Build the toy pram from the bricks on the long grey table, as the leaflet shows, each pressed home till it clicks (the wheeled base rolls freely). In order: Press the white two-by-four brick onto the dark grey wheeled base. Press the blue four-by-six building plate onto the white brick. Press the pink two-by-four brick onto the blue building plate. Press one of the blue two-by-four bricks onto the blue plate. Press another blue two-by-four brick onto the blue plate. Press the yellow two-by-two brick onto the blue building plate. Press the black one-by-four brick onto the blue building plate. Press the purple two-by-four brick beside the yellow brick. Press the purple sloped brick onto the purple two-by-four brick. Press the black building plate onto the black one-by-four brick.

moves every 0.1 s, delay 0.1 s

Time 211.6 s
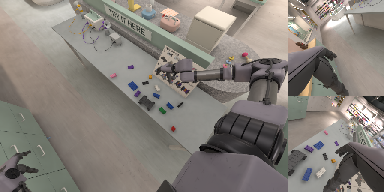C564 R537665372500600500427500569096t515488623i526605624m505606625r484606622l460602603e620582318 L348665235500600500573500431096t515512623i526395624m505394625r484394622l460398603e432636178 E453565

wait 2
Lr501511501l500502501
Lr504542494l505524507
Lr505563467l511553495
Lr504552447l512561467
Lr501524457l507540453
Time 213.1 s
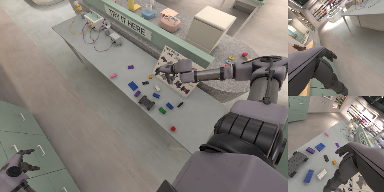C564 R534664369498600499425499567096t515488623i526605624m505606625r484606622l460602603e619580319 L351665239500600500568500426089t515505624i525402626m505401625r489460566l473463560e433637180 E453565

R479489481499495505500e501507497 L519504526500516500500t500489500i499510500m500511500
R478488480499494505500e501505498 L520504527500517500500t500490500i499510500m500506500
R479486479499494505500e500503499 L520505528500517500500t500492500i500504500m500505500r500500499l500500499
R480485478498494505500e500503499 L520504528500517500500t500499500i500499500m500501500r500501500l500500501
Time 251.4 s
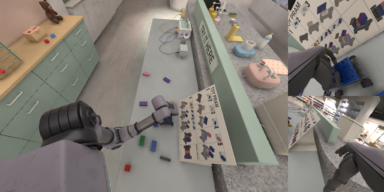C558 R586644186501596526576482563096t515488623i526605624m505606625r484606622l460602603e523584090 L544676325495599514400496492010t516471608i522436610m505456574r489460566l473462559e458655279 E568557

Li500500499
hold
Lt500501501
hold
L500501500i500500501
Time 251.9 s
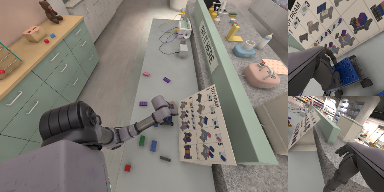C558 R586644186501596526576482563096t515488623i526605624m505606625r484606622l460602603e523584090 L544677325495599514400496492010t515471608i522435609m505456574r489460566l473462559e458655279 E568557

hold
Lt500502501
L500502499t500502501i500499500
hold
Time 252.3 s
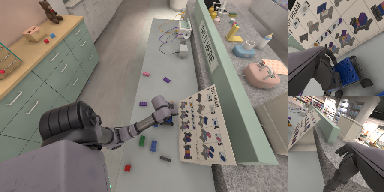C558 R586644186501596526576482563096t515488623i526605624m505606625r484606622l460602603e523584090 L544676325495599514400496492011t515472608i522436609m505456574r489460566l473462559e458655279 E568557

L500503500
hold
Lt500502502i500498501
L500504499
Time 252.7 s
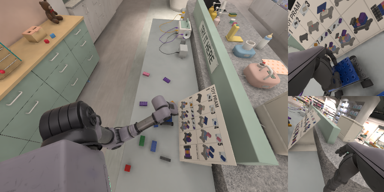C558 R586644186501596526576482563096t515488623i526605624m505606625r484606622l460602603e523584090 L545677325495599514400496492011t515472608i522436609m505456574r489460566l473462559e459655279 E568557

hold
Li500497501
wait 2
L500503499i500496501
L501503499
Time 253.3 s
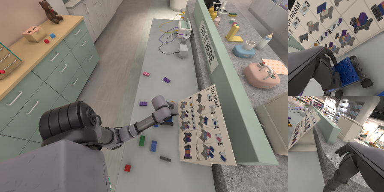C558 R586644186501596526576482563096t515488623i526605624m505606625r484606622l460602603e523584090 L545677325495599514400496492011t515472608i522436609m505456574r489460566l473462559e459655279 E568557

hold
L502503499
Li500498501
hold
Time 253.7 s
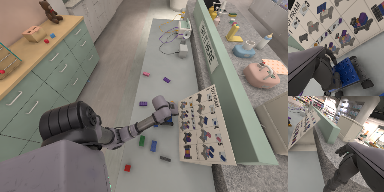C558 R586644186501596526576482563096t515488623i526605624m505606625r484606622l460602603e523584090 L545677325495599514400496492013t515473609i523434610m505456574r489460566l473462559e459655279 E568557

Li500499501
Lt501499500
Lt501496499i500503499m500500499r500500499l500500499
Lt501494498i500505498m500500497r500500497l500500497
hold
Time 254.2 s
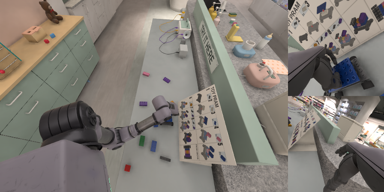C558 R586644186501596526576482563096t515488623i526605624m505606625r484606622l460602603e523584090 L545677325495599514400496492011t515472608i523435609m505456574r489460566l473462559e459655279 E568557

Lm500500497r500500497
Lt500499500m500500497r500500497l500500498
L498505499i500501500m500500497l500500498
L497508499m500500497r500500497l500500498
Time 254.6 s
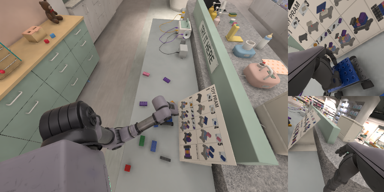C558 R586644186501596526576482563096t515488623i526605624m505606625r484606622l460602603e523584090 L545677325495599514400496492008t516469607i522436608m505456570r489460562l473462556e459655279 E568557

L497508499500500500500t500501501i500500501r500499499l500499499
Lt500502502m500500499l500499500
Li500499500m500500502r500499502l500500501
Lt500503502m500500503l500500502
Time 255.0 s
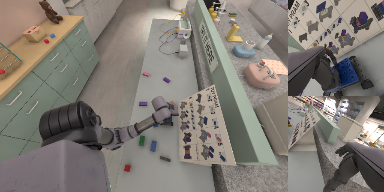C558 R586644186501596526576482563096t515488623i526605624m505606625r484606622l460602603e523584090 L545678325496599514400497492008t515469606i522436609m505456567r489459560l473461554e458655278 E568557

Lm500500503r500500503
Li500499501m500500502l500500502
Lm500500502
L497507499r500501501l500501502
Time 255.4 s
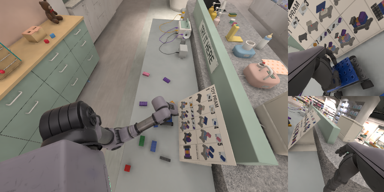C558 R586644186501596526576482563096t515488623i526605624m505606625r484606622l460602603e523585090 L545678325495599514400497492008t515469605i523436608m505456571r489459563l473462557e458655278 E568557

L497509499
hold
L497509498
hold
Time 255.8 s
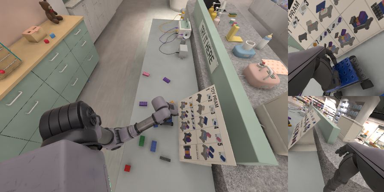C558 R586644186501596526576482563096t515488623i526605624m505606625r484606622l460602603e523585090 L545678325496599514400497492008t515469605i523436608m505456572r489460564l473463558e458655278 E568557

hold
hold
L496510498
L496511498
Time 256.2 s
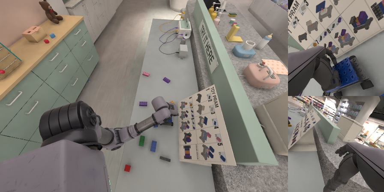C558 R586644186501596526576482563096t515488623i526605624m505606625r484606622l460602603e523584090 L545678325496599514400497492008t515469605i523436608m505456572r489460564l473463558e458655278 E568557

hold
hold
hold
L495512498l500500499
L495513498
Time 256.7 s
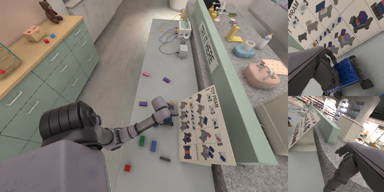C558 R586644186501596526576482563096t515488623i526605624m505606625r484606622l460602603e523585090 L545678325496599514400497492008t515469605i523436608m505456572r489460564l473463558e458655278 E568557

Lt501502503i500500501
Lm500500499r500499499
Lt501501503m500500498r500499498l500499499
hold
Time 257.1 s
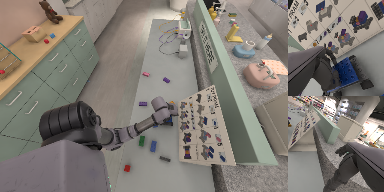C558 R586644186501596526576482563096t515488623i526605624m505606625r484606622l460602603e523585090 L545678325496599514400497492008t515469605i523436607m505456572r489460564l473463557e458655278 E568557

Li500501501m500500498r500500498l500499498
hold
hold
L496509498m500500499
L497506499
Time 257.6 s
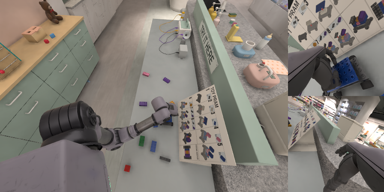C558 R586644186501596526576482563096t515488623i526605624m505606625r484606622l460602603e523585090 L545678325496599514400497492008t515469605i523436607m505456569r489459561l473461555e458655278 E568557

L498503499
L498501500
Li500501501
L499502500m500500501
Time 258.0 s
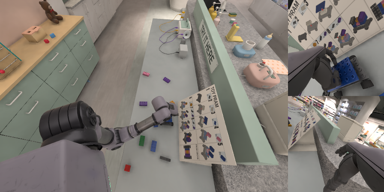C558 R586644186501596526576482563096t515488623i526605624m505606625r484606622l460602603e523584090 L545678325495599514400496492007t516468606i522436609m505456568r489459561l473461555e458655278 E568557

Lm500500502r500500501l500500501
Lr500500502
Lm500500502l500501502
L499500500t500503502i500499500m500500502r500500502
L499498500t499504502i500498501m500500503r500501502l500501502
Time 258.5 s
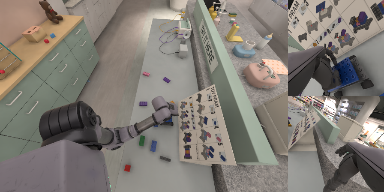C558 R586644186501596526576482563096t515488623i526605624m505606625r484606622l460602603e523584090 L545678325495599514400497492007t516468606i522436609m505456570r489459563l473462556e458655278 E568557

L499495500t499505502m500500503r500501503l500500502
L499492500499500500500i500498500l500500502
L497488501496502498500
L495486502493504497500
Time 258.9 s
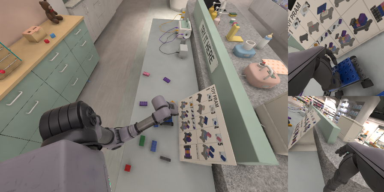C558 R586644186501596526576482563096t515488623i526605624m505606625r484606622l460602603e523584090 L544676325495599513400496492012t515473609i523434610m505456574r489460566l473462559e459655279 E568557

L493488502491505498500
L493491501491505498500
L496495501494503498500
hold
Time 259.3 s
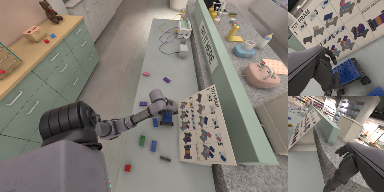C558 R586644186501596526576482563096t515488623i526605624m505606625r484606622l460602603e523584090 L542670325499600502400499499013t515473609i523433609m505456574r489460566l473462559e452653292 E568557

hold
hold
hold
Lt500501501i500499503m500500501
Lt500507508i501491511m500499512
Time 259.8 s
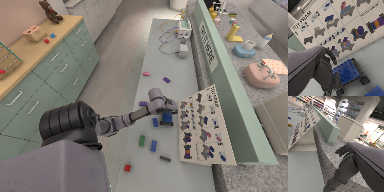C558 R586644186501596526576482563096t515488623i526605624m505606625r484606622l460602603e523584090 L542670325500600500400500500013t515473609i523433609m505456574r489460566l473462559e450652295 E568557

Lt500517515i502476516m500491532
Lt500529514i503469512m500462547
Lt500530507i502473504m500441538
Lt500522500i501487499m500455519
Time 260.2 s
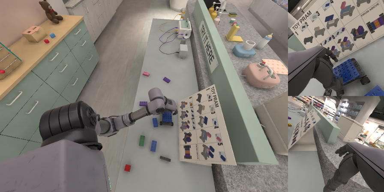C558 R586644186501596526576482563096t515488623i526605624m505606625r484606622l460602603e523584090 L542670325500600500400500500046t515490623i524410626m505447607r489460566l473462559e450652295 E568557

Li501494498m500473501
Lm500488499
hold
Lt500499500i500505501m500503500
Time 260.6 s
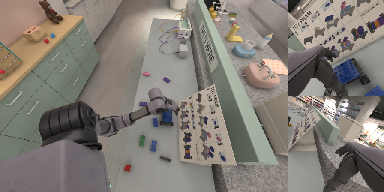C558 R586644186501596526576482563096t515488623i526605624m505606625r484606622l460602603e523584090 L542670325500600500400500500096t515512623i526395624m505398625r489460566l473462559e450652295 E568557

Lt500496501i499509501m500510500
Lt500493501i499512501m500512500
Lt500491501i499511500m500511500
Lt500489500i499511500m500511500
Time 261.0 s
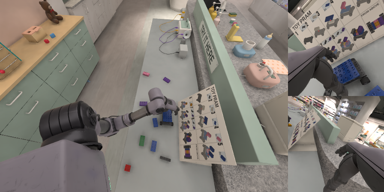C558 R586644186501596526576482563096t515488623i526605624m505606625r484606622l460602603e523584090 L542670325500600500400500500089t515508624i525404625m505404625r489460566l473462559e450652295 E568557

Lt500489500i499511500m500511500
Lt500489500i499511500m500511500
Lt500489500i499511500m500511500
Lt500489500i499511500m500511500
